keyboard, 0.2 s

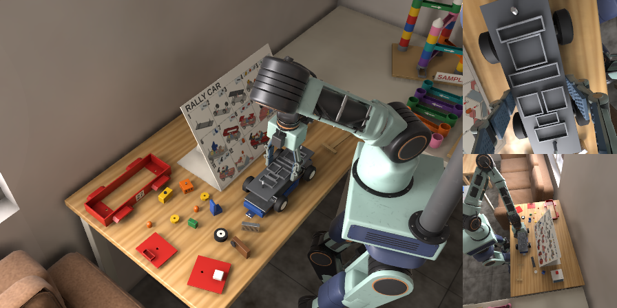R 164 1052 944, 0 100 1, 77 1 -63, 79. Base. Camera 1138, 1 73 69, 100 -1 0

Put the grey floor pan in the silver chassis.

> f20 x10
